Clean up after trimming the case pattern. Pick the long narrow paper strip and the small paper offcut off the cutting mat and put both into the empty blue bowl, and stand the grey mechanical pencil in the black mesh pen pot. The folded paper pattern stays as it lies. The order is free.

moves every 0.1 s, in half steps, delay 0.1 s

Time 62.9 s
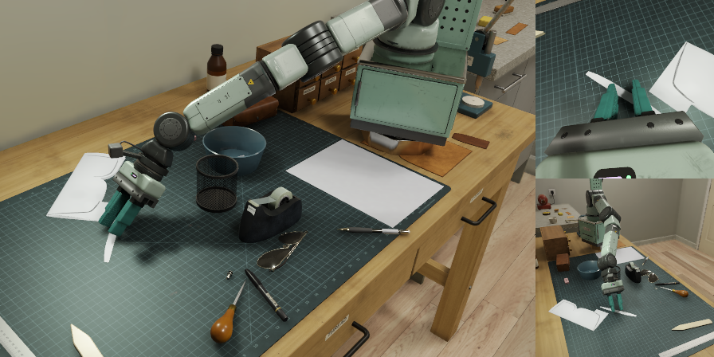C533 R434689479449572453432500573021e531612537

R502506499500500500493
hold
hold
R500506500501500498495
hold
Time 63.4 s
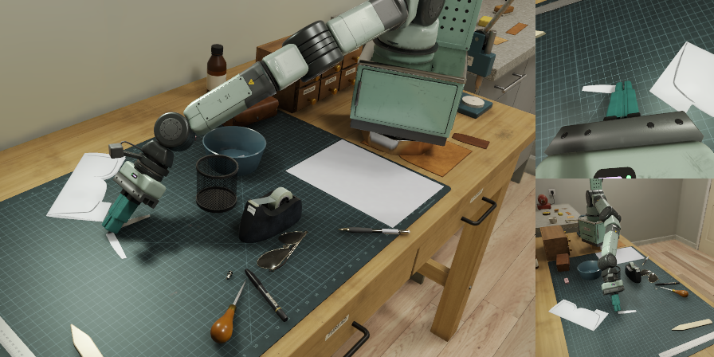C533 R434689479449572452432500573002e531611536

hold
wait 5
R503496505502500499500
R507484512503502497500
R515460527504504495500
R524442542507506491500
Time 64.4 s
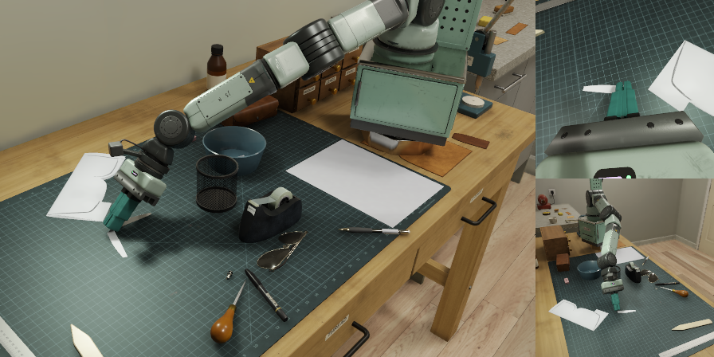C533 R435688480450573454432500574002e532609535

R532436557507508489500
R538438573510510488500
R542448580510510488500e536418481
R545456583510508488500
R551462587510508486500
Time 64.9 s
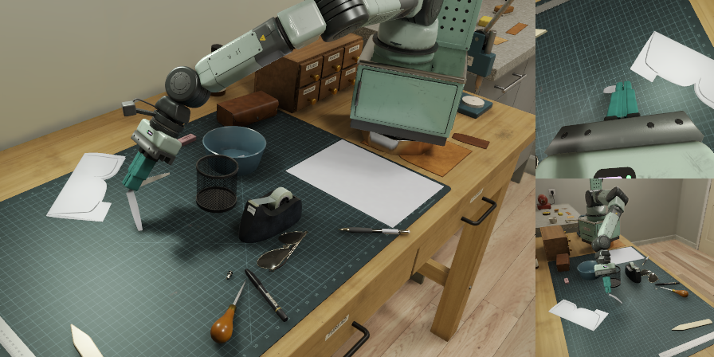C533 R443673496454580462438501578002e540585528

R556468584510510486500
R561474587510510486500
R564482584510510486500
R569488581508510488500
R576494579510508488500e532460498
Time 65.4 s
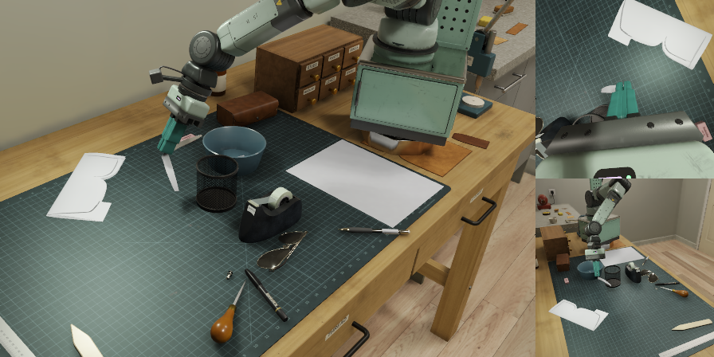C533 R458665519461588473445501584002e548567528

R577502575510508486500e530470496
R578508571510510486500
R581518566507508489500
R583528560506506493500
R575544550504502495500
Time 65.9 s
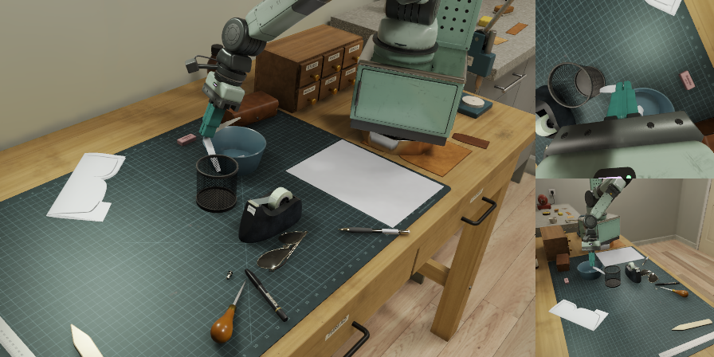C533 R479666539468593482452500588002e556558528

R567558541e508536477
R552566531
R533564517
R518552509
R507532504
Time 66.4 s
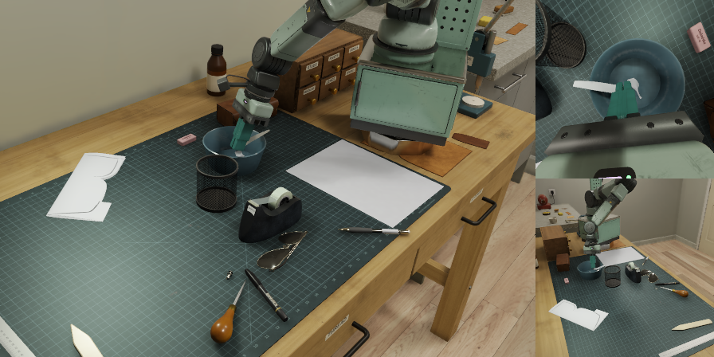C533 R495681549470594484452500588002e557568523

R502516501
hold
hold
hold
R486500505
R473504507
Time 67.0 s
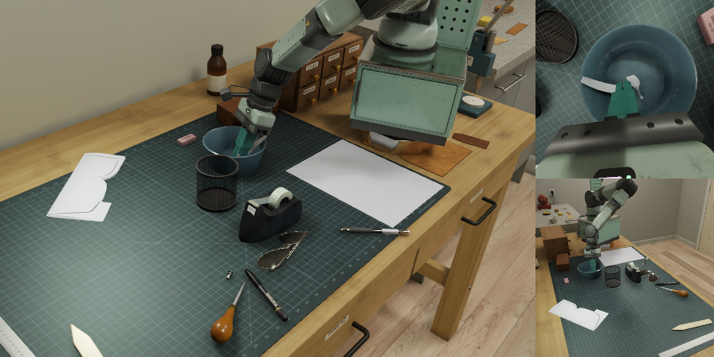C533 R496685550470594484452500588002e556572521

R471506508
R477506508500502500522
R486502506
hold
R498500499
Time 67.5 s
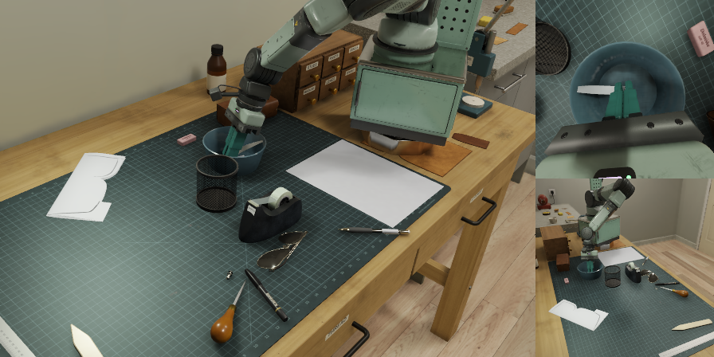C533 R490687552470594484453500588013e551573524

hold
hold
hold
R507482496500500500511
R515460492
R530438483
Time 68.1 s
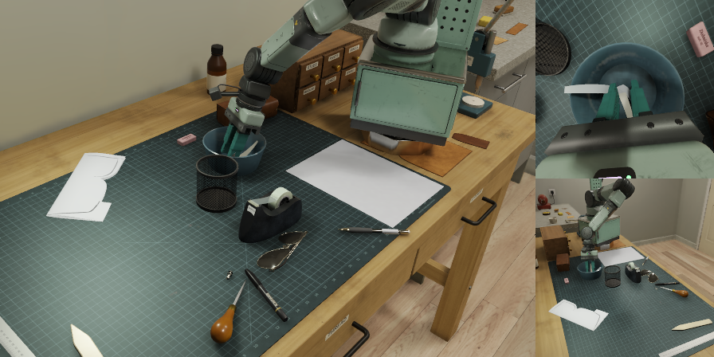C533 R490685551470594484453500588024e552572524

R544424477501504496500e559418506
R560424469502510492500
R572436464503512490500
R585452457503514488500
R590466452503516488500e578438519
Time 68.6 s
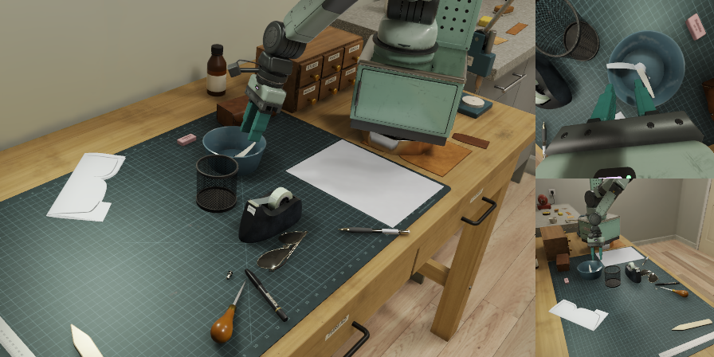C533 R503667544473596487458501591035e568550527

R589482448503516488500e576460511
R591494442504514487500e574478502
R588504437504514487500
R585510432503516488500
R582518429503518488500
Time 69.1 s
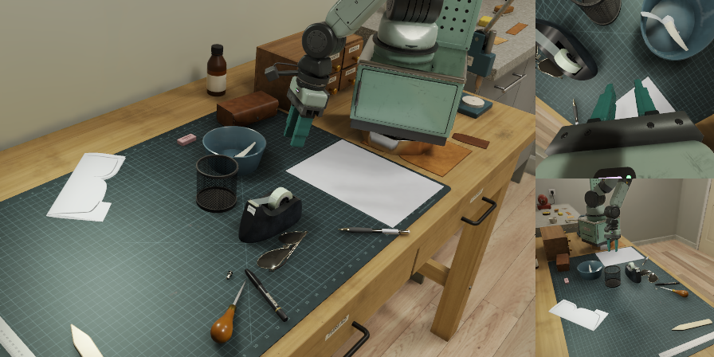C533 R528662530483598493471502596035e588540529

R577522426503516488500
R571528424501516488500
R570534420502516486500e553550473
R562540420504516487500
R555546422503516488500
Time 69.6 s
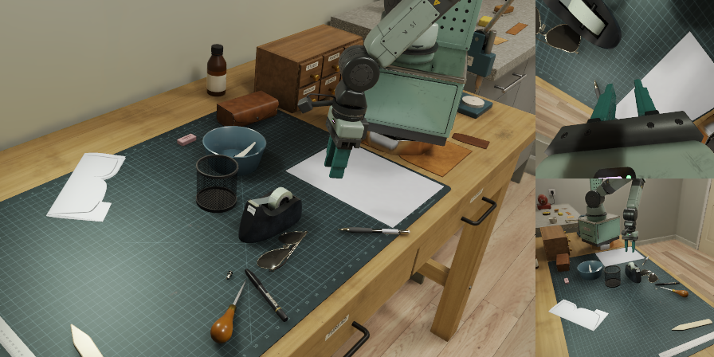C533 R549669509493600498486501599035e606550523

R546554430500512492500
R535556441500508494500
R521546462
R510534480
hold
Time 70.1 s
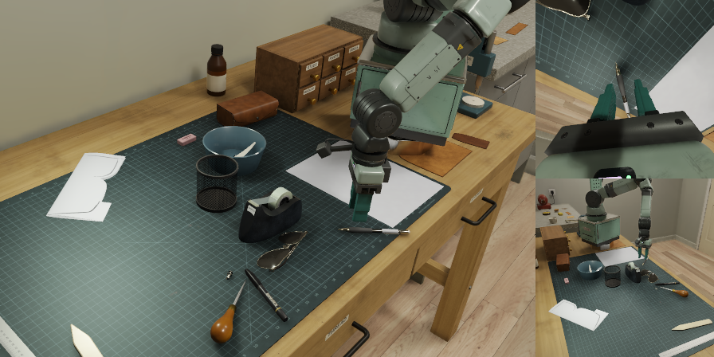C533 R560683493500600501495499600035e611565516

R501504498
R500500500
hold
hold
hold
R501510498
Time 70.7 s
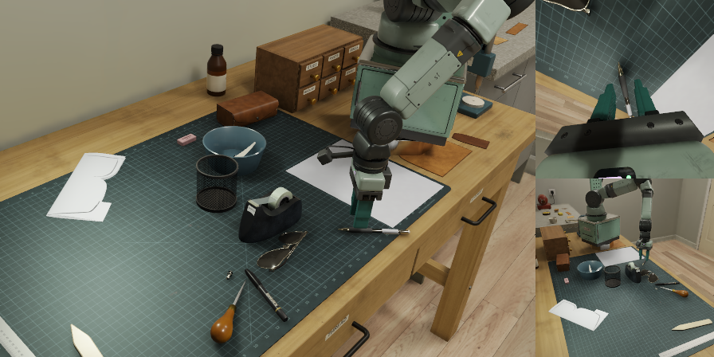C533 R560685492500600500495500600035e611566516

R503522497
R502528499
R500526500
R498520499
R501514498
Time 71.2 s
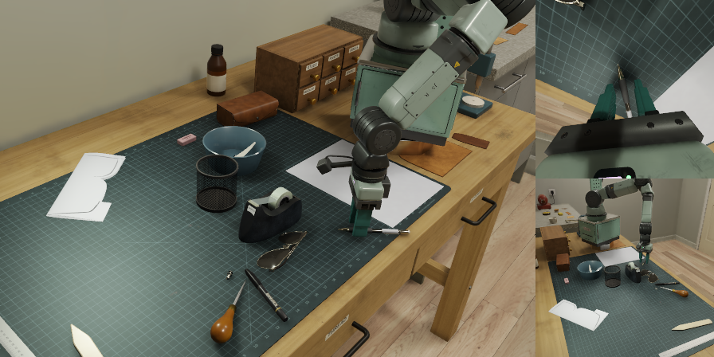C533 R561690492500600500496500600035e610570514

hold
hold
R499500502500500500466
hold
R500500500
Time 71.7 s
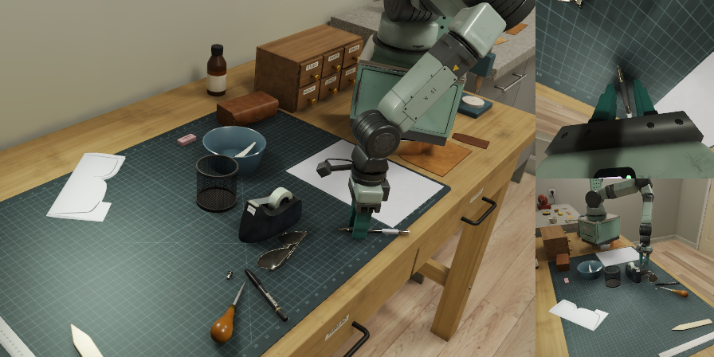C533 R561692492500600500495500600025e609571514

hold
hold
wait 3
R496486501499498504500
R489468501495494509500
R479446500493490519500
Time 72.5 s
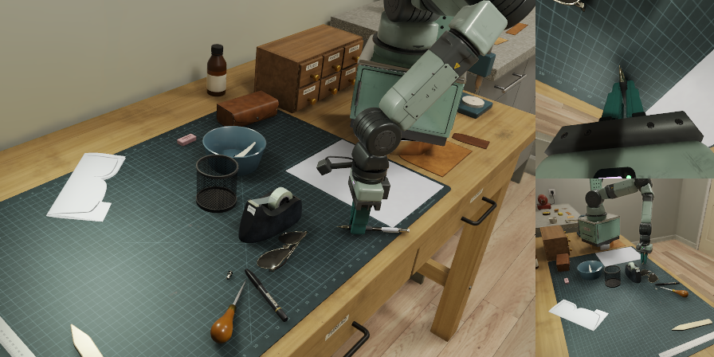C533 R560690492498600499494501600012e610570514

R468428502491488526500
R462416504488484530500e534440534
R455416506487484532500e525438536
R446420506487484532500
R440424506487484532500
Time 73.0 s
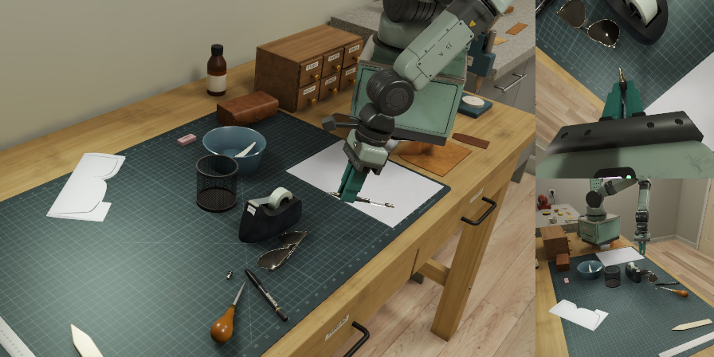C533 R550669492474596486480508598012e617556522

R435428509487484532500e494454528
R430434514489484532500e530496510
R424442512489484532500e557544489
R421446509487484532500e559576473
R416450510487482534500
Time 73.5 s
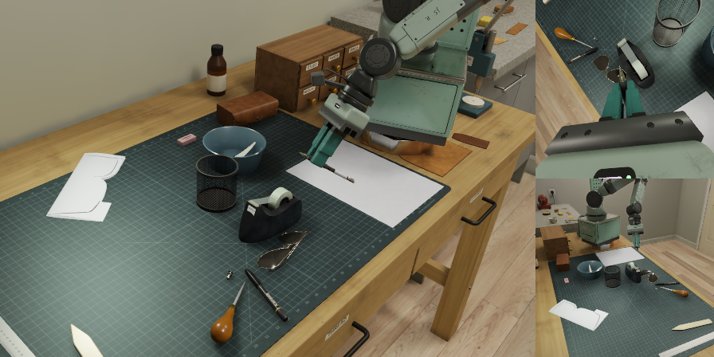C533 R531651495451582471463511592012e620550526

R414454511487482534500
R412460511487484534500
R411466513487484532500
R411472515487484532500
R408476516487484532500
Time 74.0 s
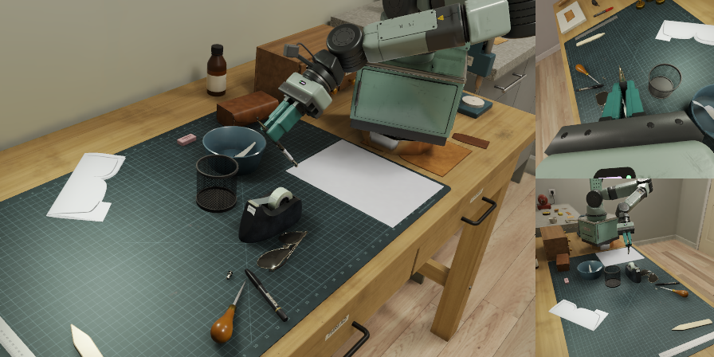C533 R507640498436560453446508584012e623575516

R410480517485482531500
R410484517485484531500e410598479
R412490517489488526500
R421498516493490519500
R442506513495494511500
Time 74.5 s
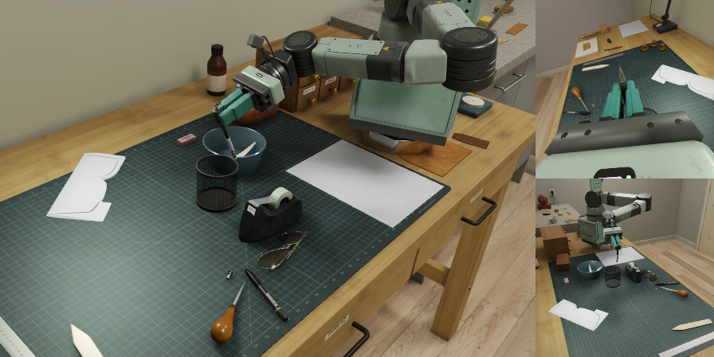C533 R483636503430536438434501575012e601600509

R465510507
R484506504
R496502501
hold
hold
R500512500
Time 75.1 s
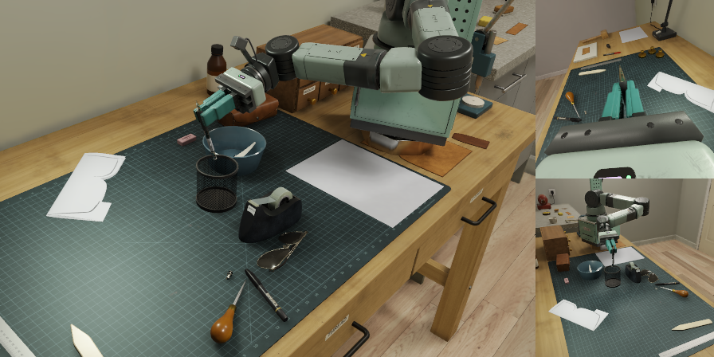C533 R476637504431533436432500574012e591605509

R500526500
R502542501
R502554501
R501562502
R501564502
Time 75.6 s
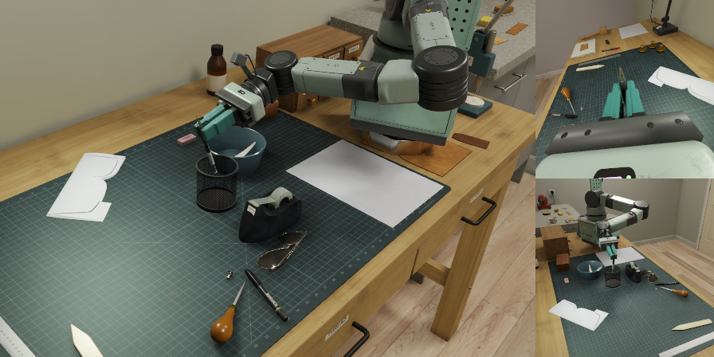C533 R477647504431533436432500574012e591611510

R502556501
R501550502
R501542502
R502532501
R500520500
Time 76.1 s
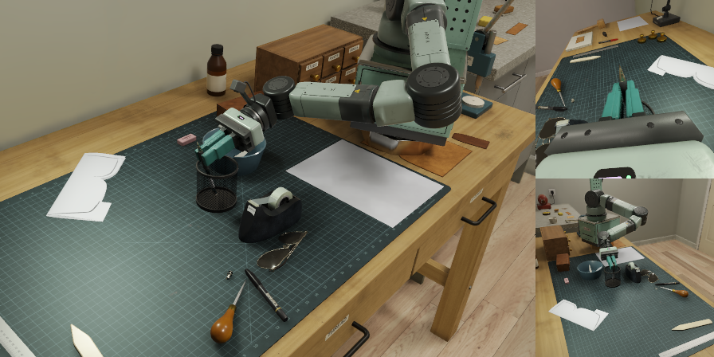C533 R477661504430533436432500574012e591621512

R500510500e494494498
Re495488496
hold
hold
R500500500500500500514
hold
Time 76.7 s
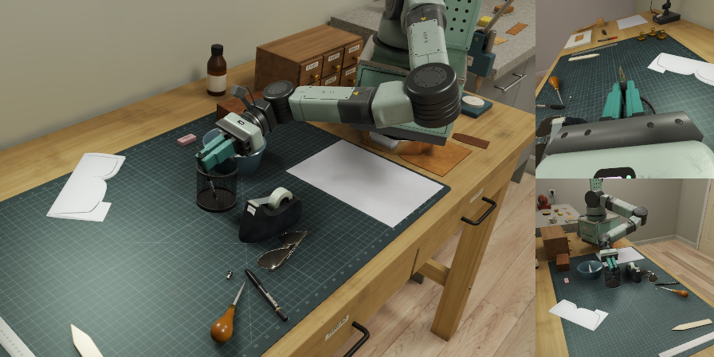C533 R477663505430533436432500574012e590621512

hold
hold
R503496503
R511490507
R520474516500500500540
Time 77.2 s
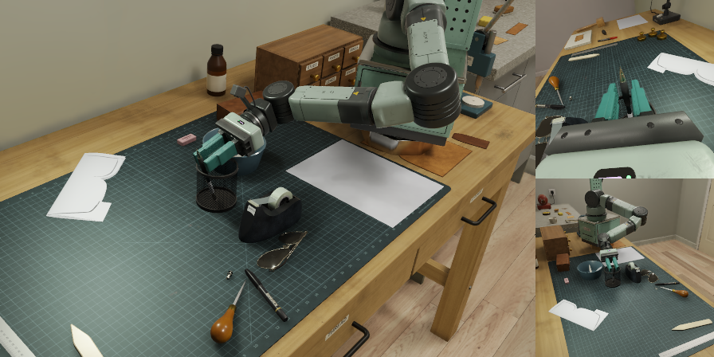C533 R477663505430533436432500574026e590621512

R531454529500500500540
R539436538500500500540
R542428536500500500540
R533434530
R523452521
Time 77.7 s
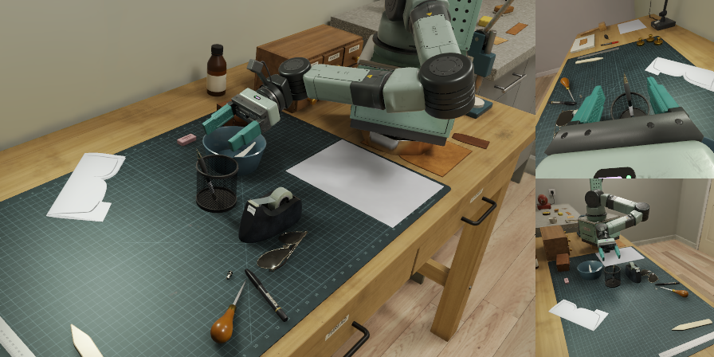C533 R486650513430533436433500574083e596613510

R511472511
R505490505
R500496500
hold
hold
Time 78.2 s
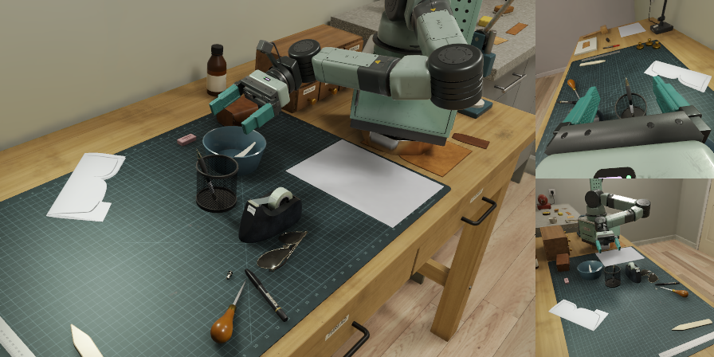C533 R489643516430533436432500574094e598609510

hold
hold
hold
hold
hold
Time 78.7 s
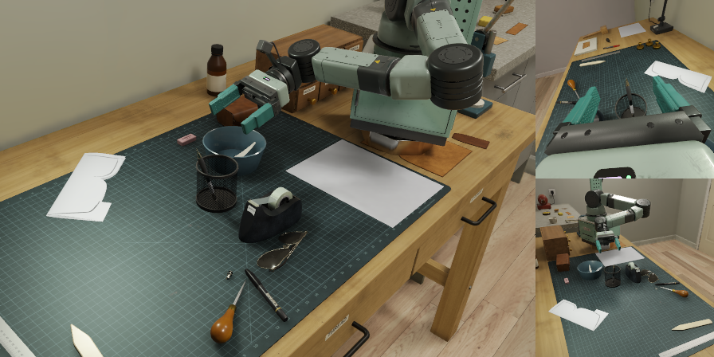C533 R489643516430533436432500574094e598609510

hold
hold
hold
hold
hold
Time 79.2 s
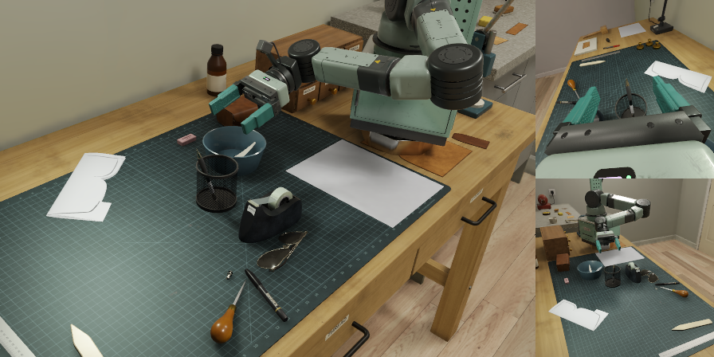C533 R489643516430533436432500574094e598609510

done
